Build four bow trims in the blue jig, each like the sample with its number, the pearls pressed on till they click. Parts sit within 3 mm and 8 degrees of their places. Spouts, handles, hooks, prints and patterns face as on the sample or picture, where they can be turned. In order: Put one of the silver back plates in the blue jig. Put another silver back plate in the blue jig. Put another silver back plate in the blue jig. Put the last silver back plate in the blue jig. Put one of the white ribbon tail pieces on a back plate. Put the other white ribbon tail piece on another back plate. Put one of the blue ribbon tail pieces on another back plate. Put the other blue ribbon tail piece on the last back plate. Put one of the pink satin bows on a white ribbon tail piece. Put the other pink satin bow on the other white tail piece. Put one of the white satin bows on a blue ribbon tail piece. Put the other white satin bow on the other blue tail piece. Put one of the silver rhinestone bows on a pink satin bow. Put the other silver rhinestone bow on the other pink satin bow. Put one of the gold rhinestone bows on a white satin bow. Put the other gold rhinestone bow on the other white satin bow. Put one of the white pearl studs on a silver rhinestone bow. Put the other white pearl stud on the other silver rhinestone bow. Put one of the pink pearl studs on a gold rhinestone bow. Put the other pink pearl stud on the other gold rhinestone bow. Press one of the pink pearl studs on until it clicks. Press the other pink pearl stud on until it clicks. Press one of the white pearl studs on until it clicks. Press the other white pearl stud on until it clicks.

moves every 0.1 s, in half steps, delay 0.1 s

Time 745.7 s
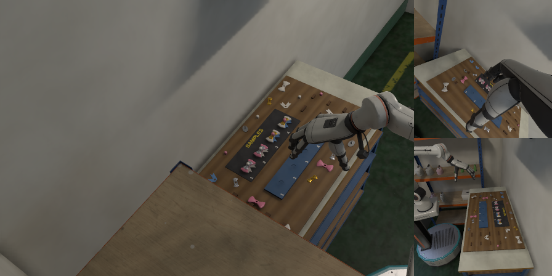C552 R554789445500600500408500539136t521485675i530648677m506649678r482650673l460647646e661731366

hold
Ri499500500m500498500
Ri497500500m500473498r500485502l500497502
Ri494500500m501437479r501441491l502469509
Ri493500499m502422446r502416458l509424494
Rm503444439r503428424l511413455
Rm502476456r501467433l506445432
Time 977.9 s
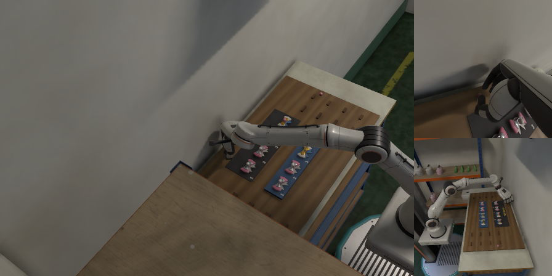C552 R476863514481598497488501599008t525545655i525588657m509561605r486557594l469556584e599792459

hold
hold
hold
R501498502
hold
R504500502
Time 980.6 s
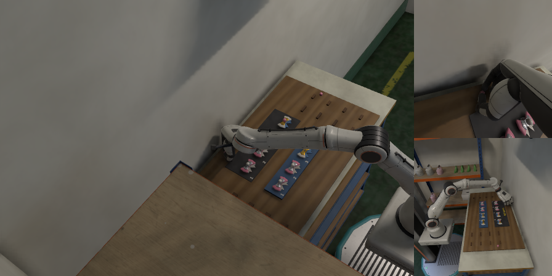C552 R476869515479598498487500599000t525551655i526580657m509561605r486557594l469556584e598792459

Rt500503498i501497497m500500496r500500496l501500497
Rt501506497i501495497l501501496
Rm500500495r500500496
R503494500t501506498i501495498m500500495r500500496l501501496
R503486500r500500496
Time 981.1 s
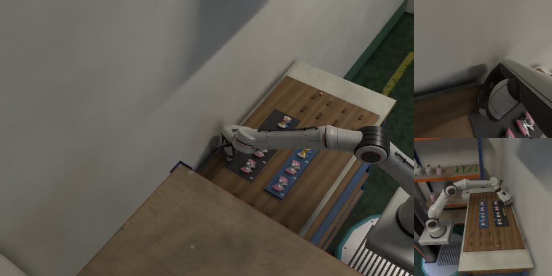C552 R476869515479598498487500599000t525551654i526579656m509561601r486557590l470557581e598792459

R503478500m500500496r500501496l501501497
R503472500m500500496r500501496l500501497
R508464501500498500500m500500496r500501496l500501497
R518454500500494500500m500500496r499501496l500501497
R540454498500488500500m500501496r499501497l500501497
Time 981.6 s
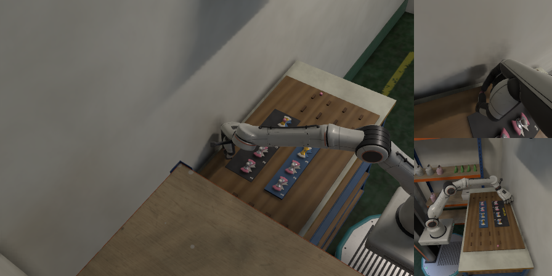C552 R477863515479598498487500599000t525551654i527579657m509562594r486558584l470558576e600791459

R566462495500482500500
R587474493499476498500m500502498r500502498
R602486491499474498500
R607494492499474498500
R609498491499474498500
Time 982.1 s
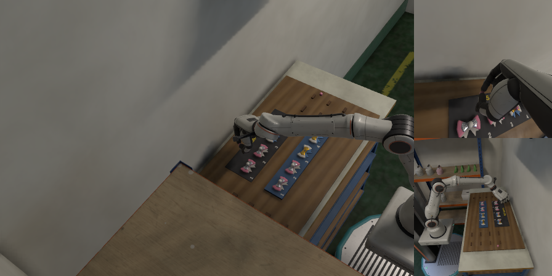C552 R495855513480598494469499595000t525551654i527579657m509564589r486560580l469559573e620777456

R610498492499472498500
R610498492499472498500
R610498492499474498500
R610498492499474498500
R607498492499474498500
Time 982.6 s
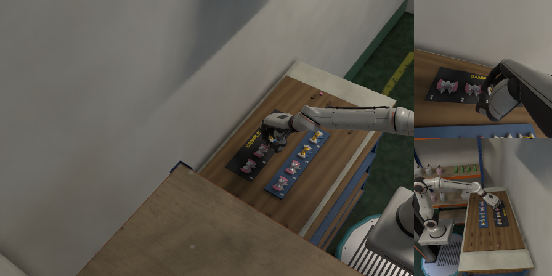C552 R525855510482598490446499584000t525551654i527579657m509564589r486560580l469559573e648768449

R603498493499474498500
R596502494497476500500
R583506494497480500500
R561514496497486497500
R534524498
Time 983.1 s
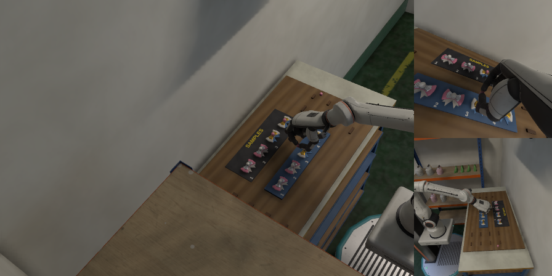C552 R551856508484598486428498569000t525551654i527579657m509564589r486560580l469559573e668768437

R516524500497498497500
hold
hold
hold
R502500499
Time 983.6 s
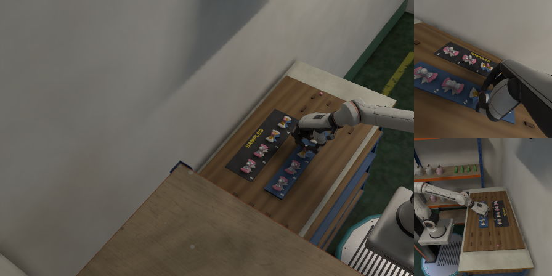C552 R556860508486598485426500567000t525551654i527579657m509564589r486560580l469559573e668768435

R500502500
R497504500500498500500
R496506498
R499506498
R500506500
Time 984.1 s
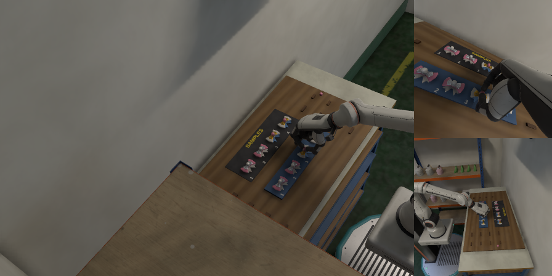C552 R555861507486598484425500567000t525551654i527579657m509564589r486560580l469559573e668768436

R501506502
R503506500
R502504499
R500502500
hold
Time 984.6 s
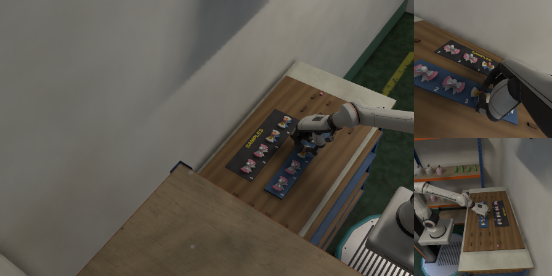C552 R555862508486598484425500567000t525551654i527579657m509564589r486560580l469559573e667768436

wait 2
R502500499t500503499i500497499
Rt499500500i500499500
Rt500499500i500501500
R501498502t500498500i500502500
Rt501498500i500503500
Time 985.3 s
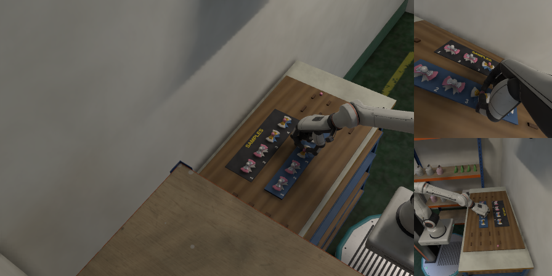C552 R555862508486598484425500567001t524550654i526580657m509564589r486560580l469559573e667768436

R500496500t500497500i500503500
R502490499t500495500i499506500m500499506r500499502l501498503
R502482499t500497500m500498510r500498509l501496505
R501476502t500499500m500497511l501497508
R502474509m499500508r500499505l500499505
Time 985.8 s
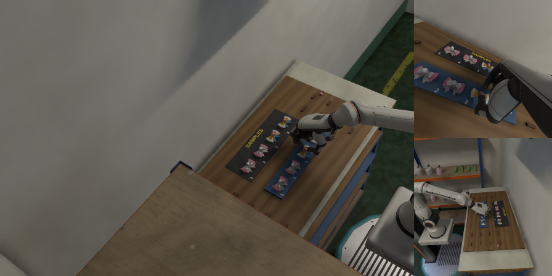C552 R556860507486598484425500567008t525545654i525587657m509562597r486558585l470556576e668768436

R510476528500504497500m499500506r500500503l500500503
R518482547502512496500r500500503l500500502
R526490566501520494500m500500503l501500502
R532496580501526492500r500500503l501500502
R534498591502530490500l501500503
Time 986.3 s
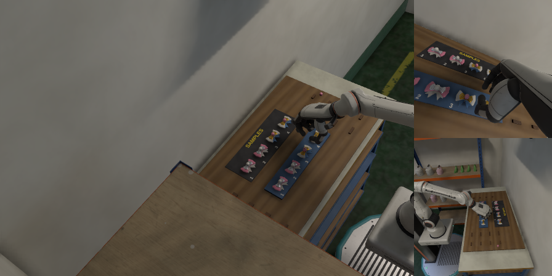C552 R560855519488598486433502574007t525546654i525588657m509561605r486558591l470556582e666768436

R536498597504532492500r500499502
R539500600505534491500
R540500602505534491500
R537498599505534491500
R539500600507534489500
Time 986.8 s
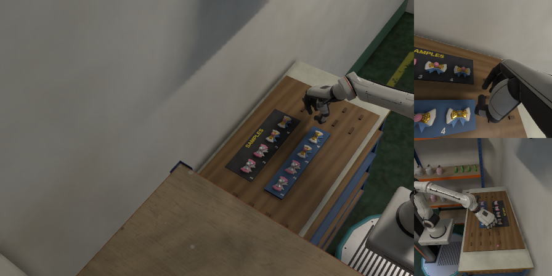C552 R570855547492599491459505591007t525546654i525588657m509561605r486557594l470556585e657767445

R536500600508534491500
R536500600508534491500
R537502599508534491500
R536506594506532492500
R531518578508528494500
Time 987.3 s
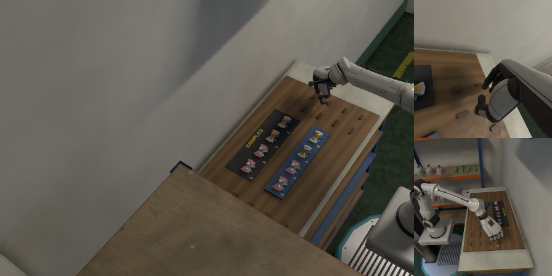C552 R580855574497600496490503599007t525546654i525588657m509561605r486557594l470556585e648769459

R523530559506522495500
R512538534505514496500
R506536513
R501522502
hold
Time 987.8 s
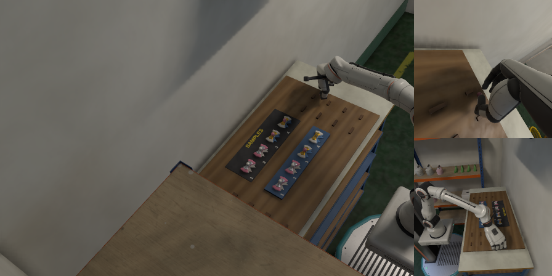C552 R585864585500600499505501600007t525546654i525588657m509561605r486557594l470556585e642772469

R502498499503500500500
R502498499
hold
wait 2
R500498497
hold
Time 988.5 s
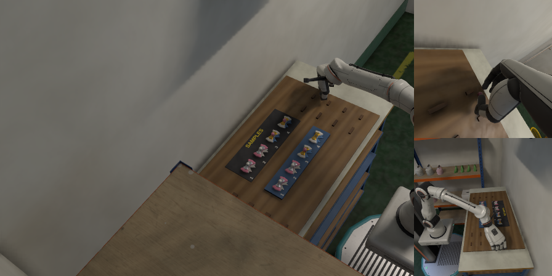C552 R585864586500600500505500600007t525546654i525588657m509561605r486557594l470556585e642772469

hold
hold
R503504500
R505508503500502500500
R504512502
R501510502
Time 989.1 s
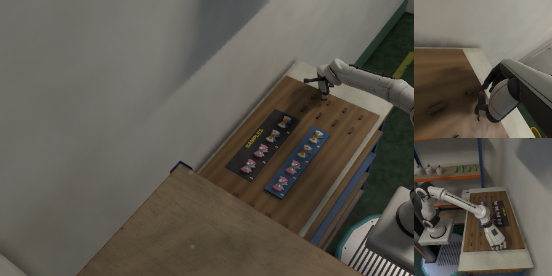C552 R585865586500600500505500600007t525546654i525588657m509561605r486557594l470556585e642772469

R500510500
R502510499
hold
R502504499
hold
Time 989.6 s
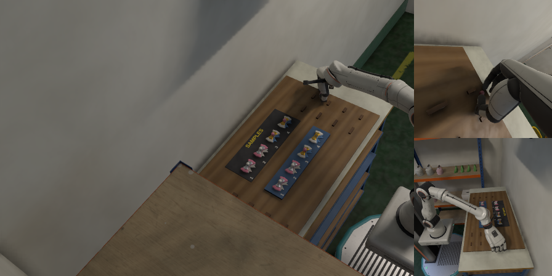C552 R585868586500600500505500600007t525546654i525588657m509561605r486557594l470556585e642773470

hold
hold
Rt500502501i500497500
Rt499505501i500495500
Ri500495500
Rt500504500i501494500
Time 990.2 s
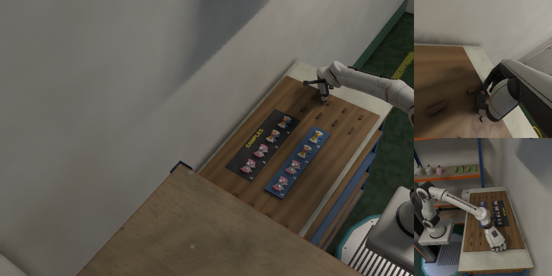C552 R585869586500600500505500600003t524549655i525585657m509561605r486557594l470556585e641773470

Rt500503500i500494500
Rt500503499i500494499
Rt500500499i500498499
Rt501502497i501497497m500501498r500500498l500500498
Rt501504497i501495496m500500495r500500496l501500496
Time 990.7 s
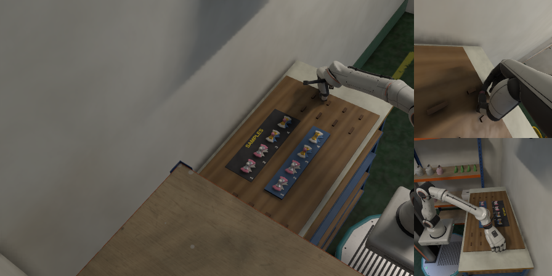C552 R585868586500600500505500600000t524551655i526580657m509561605r486557594l470556585e641773470

Rr500500496
Rt501505498i501495498m500500495r500500496l501501496
R500490497m500500496r500500496l501501496
R500482497m500500496r500500496
R502476499t501506498m500500496r499501496l500501497
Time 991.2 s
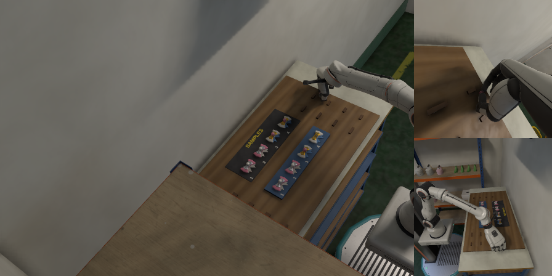C552 R585867586500600500505500600000t524551654i526579656m509562598r486557587l471557578e642773470

R500472497500498500500m500500496r499501496l500501497
R498460488500492500500m500500496r499501496l500501497
R495450475499484498500m500500496r500501497l500501497
R489454449500474500500
R484468427500468500500m500501497r500502498l500501498
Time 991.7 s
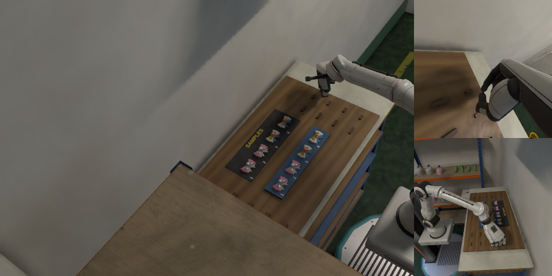C552 R584858582501600500497500600000t525551654i526580656m509562592r486558582l469558574e644771466

R481482414500464500500
R479492411498462501500m500502498r499502499
R479500408498462501500
R478500407498462501500r499502499
R478500410497462500500
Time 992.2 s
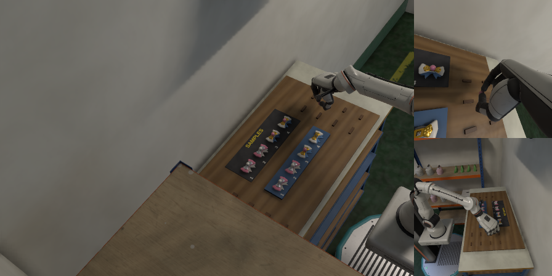C552 R578855559501600501463499593000t525551654i526580656m509564589r486560580l469559572e654768450

R478500410496462501500
R478500410496464501500
R479500411497464503500
R481506417497466503500
R484512427496472501500
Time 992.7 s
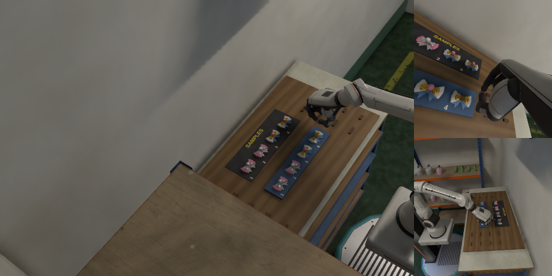C552 R572855535500600502433499575000t525551654i526580656m509564589r485561580l469559572e663768438

R488520450497484500500
R494526474497492500500
R498520491
R500508497
hold
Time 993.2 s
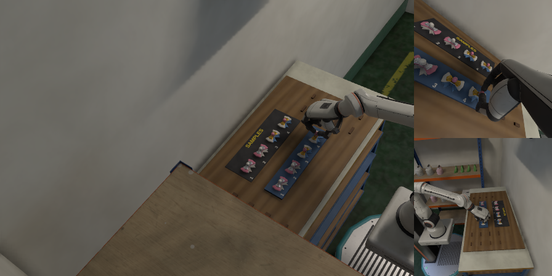C552 R570860525501600501425500566000t525551654i526580656m509564589r485561580l469559572e667768435

hold
R501502502498500501500
R500504503
R500506503498502501500
R500506500
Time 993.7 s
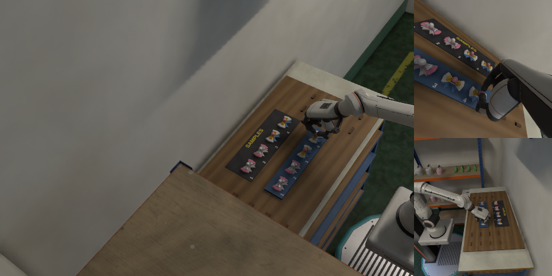C552 R570860526500600500425500566000t525551654i526580656m509564589r485561580l469559572e666768435

R502506499
R500506500
R500506500
hold
R502502499
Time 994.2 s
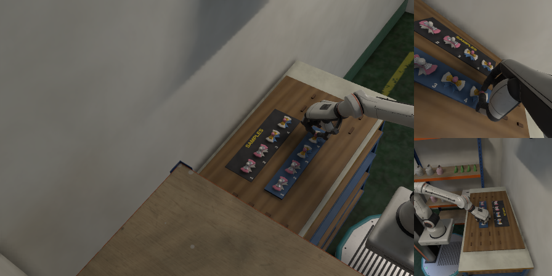C552 R570862526500600499426500567000t525551654i526580656m509564589r485561580l469559572e666768436

hold
hold
R502500499t500503499i500497499
Rt501500500i500499500
Rt500499500i500501500
Rt500498500i500502500
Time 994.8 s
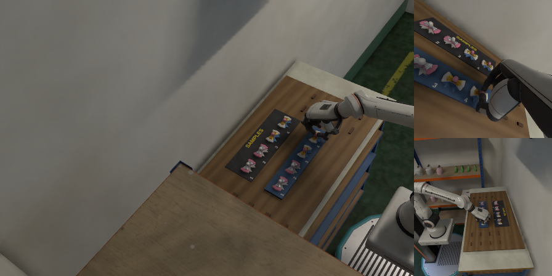C552 R570862525500600499426500567000t525551654i526580657m509564589r485561580l469559572e666768436

R501498502t500497500i500503500
R501496502t500497500i500503500
R500492500t500496500i499506500m500498506r500497504l501498504
R500486500m500497510r501496505l500498504
R500482500m500497511r500499507l501497508
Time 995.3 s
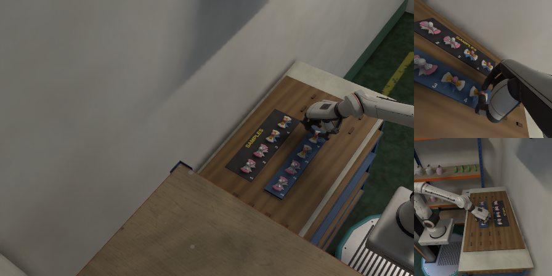C552 R570861525500600499426500567006t524547654i526585656m509563592r485559582l469558574e666768436

R501480502m500500509r500499504l500499505
R500474500m500500503l501500505
R500468500m500500503r500500503l501500502
R502464499502500499500m500500503r500500503l501500502
R500466500r500500503l500500502
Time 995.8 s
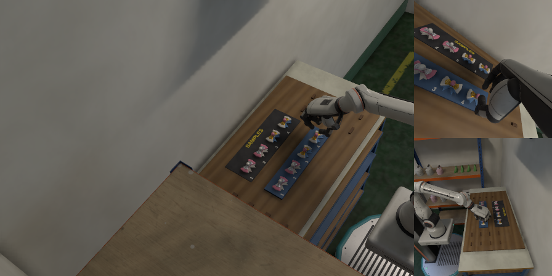C552 R570854526500600500426500567007t524545654i525588657m509561602r486558588l469556581e667768435

R500480500m500501502r500500503l500500502
Rr500500503
Rm500501501r500500503l501499501
Rl501499501
hold
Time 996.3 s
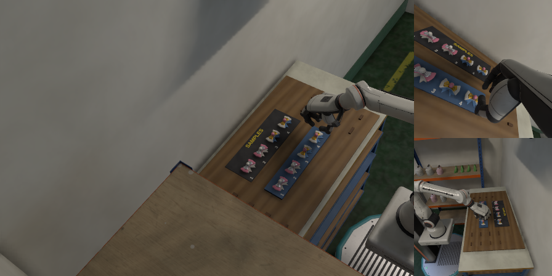C552 R569851526500600500426500567008t524545654i525588657m509562605r486557593l470555584e668768434

hold
hold
R501500502
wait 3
Rt505503501i499504502m499500502
Rt535519502i497529511m498503524r500499507l500500502
Rt559543491i500573508m496538563r498512549l500500520
Rt561565472i507593491m496612563r491572576l490531557
Rt531574456i512577475m499641521r490634545l473591552
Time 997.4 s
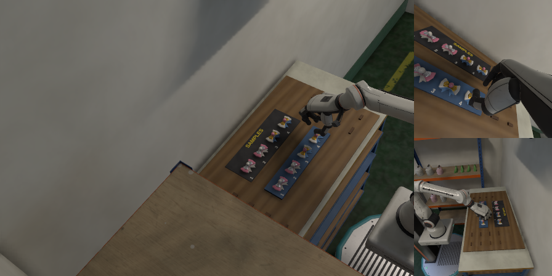C552 R570851526500600500426500567009t558562657i522620669m507566635r486555608l470554590e668768434

Rt496564456i512538479m501616474r491634495l472615513
Rt484538474i508514489r497580467l482587480
Rt490513491i502498502m500515487r500524481l496534479
Rt497489509i492468524m499473520r500494505l501505495
Rt493468518i487423537m499403530r503430531l504470519
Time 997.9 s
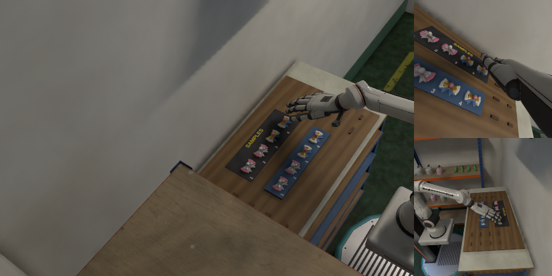C552 R569851526500600500426500567039t582646606i537696645m506716646r475704641l442672624e668768434

Rt477449517i489390527m501358486r508370503l516412516
Rt459438502i497402507m503385441r510372448l523390476
Rt460447494i501445496m501444431r507426430l520419445
Rt473470491i501486497m501487463r503481454
R500500500t488487496i500497499m501497490
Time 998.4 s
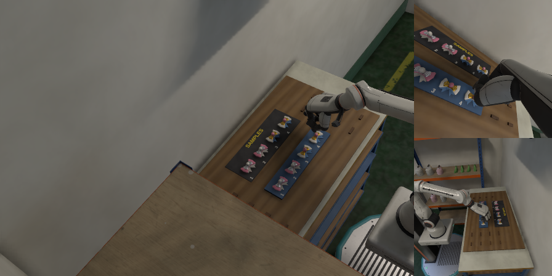C552 R570851526500600500426500567000t545578621i525571678m508565618r485558613l464557611e668768434

Rt494496495i500499500m501499497r500500492l501499492
R503500497504500505500t498497497i500498499r500501493l500501494
R505498493510500512500t498499498i500498499
R507498489517500517500t498500498
R506506492518498519500i499502501
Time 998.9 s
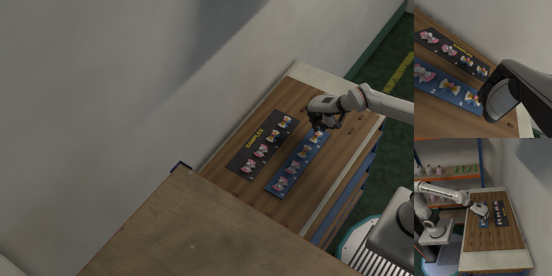C552 R570851525496600504426495567000t531562615i525567676m509562606r486557594l469555585e670769431

R505512493515498519500
R505516496514500517500i500502501
R504514499510500512500
R503510500
R500508500
